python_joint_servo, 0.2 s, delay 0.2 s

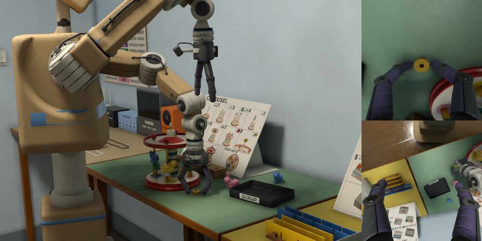R joints 131 8 -107 85 -84 41 73, 389 -129 1160, 0 0 -100, 0 100 0, 126, tips 0 -74 146, 0 74 147. L joints 83 -3 -125 61 -56 9 130, 421 107 796, 0 0 -100, -87 49 0, 37, tips 0 28 146, 0 -26 147. Torso joints 550. Base. Camera -28 -1507 1356, 24 95 -18, 97 -25 -3
right.servo_j([2.292, 0.139, -1.867, 1.487, -1.464, 0.711, 1.280])
right.gripper.move(0.126)
right.move_thumb(0.000, -0.074, 0.146)
right.move_index(0.000, 0.074, 0.147)
left.servo_j([1.447, -0.059, -2.181, 1.059, -0.974, 0.157, 2.265])
left.gripper.move(0.037)
left.move_thumb(0.000, 0.028, 0.146)
left.move_index(0.000, -0.026, 0.147)
torso.move(0.550)
base.move(0.000, 0.000, 0.000)

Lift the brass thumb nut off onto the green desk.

right.servo_j([2.292, 0.140, -1.866, 1.489, -1.465, 0.711, 1.280])
left.servo_j([1.483, -0.039, -2.154, 1.110, -1.002, 0.154, 2.281])
left.gripper.move(0.045)
left.move_thumb(0.000, 0.029, 0.146)
left.move_index(0.000, -0.032, 0.147)
